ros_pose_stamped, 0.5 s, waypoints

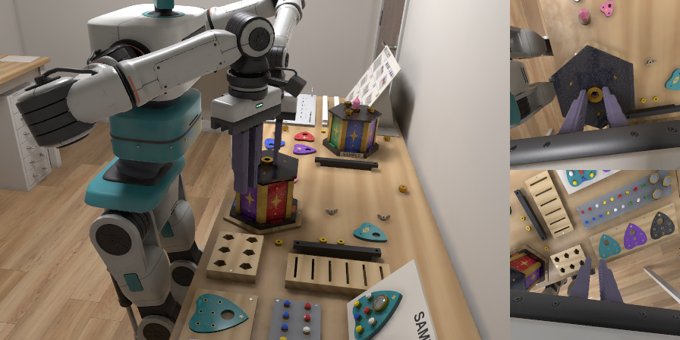R 349 -389 287, 0 0 -100, -48 -88 0, 16. L 342 -30 166, 0 0 -100, 100 3 0, 31. Base. Camera 471 -1092 683, -13 88 -46, 99 17 4
right_pose: {position: {x: 0.3492, y: -0.3893, z: 0.2871}, orientation: {x: 0.969, y: -0.247, z: 0.001, w: 0.001}}
right_gripper: {position: 0.0158}
left_pose: {position: {x: 0.3423, y: -0.0300, z: 0.1658}, orientation: {x: -0.697, y: -0.717, z: 0.003, w: 0.000}}
left_gripper: {position: 0.0315}
base: {forward: 0.0000, left: 0.0000, turn_left: 0.000}

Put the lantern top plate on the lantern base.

right_pose: {position: {x: 0.3491, y: -0.3893, z: 0.2872}, orientation: {x: 0.969, y: -0.247, z: 0.001, w: 0.001}}
left_pose: {position: {x: 0.3418, y: -0.0305, z: 0.1563}, orientation: {x: -0.697, y: -0.717, z: 0.003, w: 0.000}}
left_gripper: {position: 0.0210}
base: {forward: 0.0000, left: -0.0001, turn_left: 0.000}
